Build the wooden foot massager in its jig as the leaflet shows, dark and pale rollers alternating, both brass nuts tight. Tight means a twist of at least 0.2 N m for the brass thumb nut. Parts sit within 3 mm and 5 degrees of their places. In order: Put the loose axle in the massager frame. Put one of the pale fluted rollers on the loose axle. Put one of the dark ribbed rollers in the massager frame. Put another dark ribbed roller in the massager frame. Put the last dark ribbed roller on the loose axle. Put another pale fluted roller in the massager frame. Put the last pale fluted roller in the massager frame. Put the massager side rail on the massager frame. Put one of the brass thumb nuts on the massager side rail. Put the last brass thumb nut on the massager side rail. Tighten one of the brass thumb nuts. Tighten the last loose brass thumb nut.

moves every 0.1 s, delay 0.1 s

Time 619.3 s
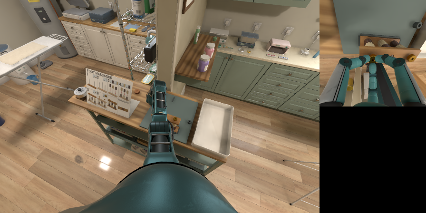C552 R493682381514598484568479429014t500483652i514508651m489507650e499621312

hold
R501500501501499500500t500522487
R501498501501497500500t500515492i483490489m515491489
R501492501501494500500t500502498i497498498m501499498
R501486501501489500500t500492500i507504501m490506501
R500487501501470501500t500490501i509505502m488507502
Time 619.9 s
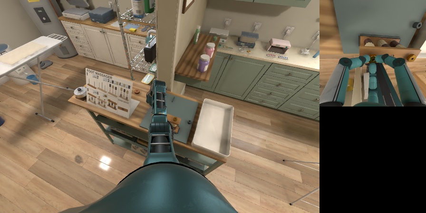C552 R493681381515598485570479432014t500483652i514508651m489507650e500622311

R499494500500451500500
R499500501500440500500t500496501m495503502
R499500503500437500500
R500501502499437501500
R500500500499438500500
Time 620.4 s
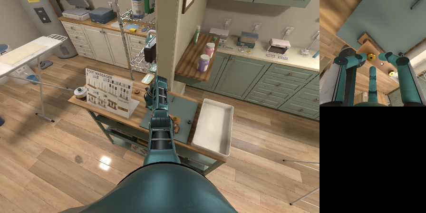C552 R493678382521598504597479514036t500474653i522513653m477513653e500614317

R501499498500438500500
R501499498500438500500
R501499499499438500500
R501500499499437500500
R501500500499437500500
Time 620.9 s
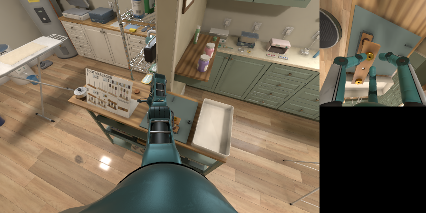C552 R494678382507598519532479593036t500474653i523513653m477513653e498606323

R501500500500438500500
R501499500500438500500
R501500499500438499500
R501500501500437499500
R501500501500437499500
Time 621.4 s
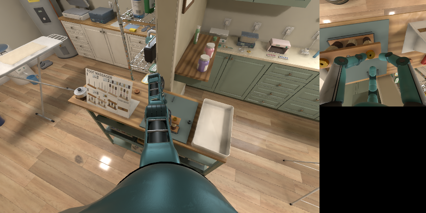C552 R494678382487598516440479577036t500474653i523513653m477513653e496608321

R500500502500437500500
R500501501500438500500
R500500500501438500500
R500500497501438500500
R500500497500437500500
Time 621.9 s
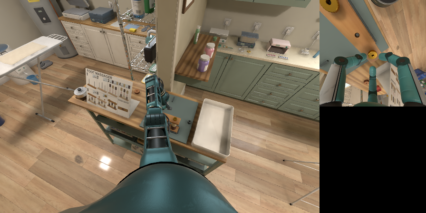C552 R494678382480598494407479471036t500474653i523513653m477513653e495618314

R500502498500442500500
R500509500501462500500
R500515500
R500513499
R500506500500500500500
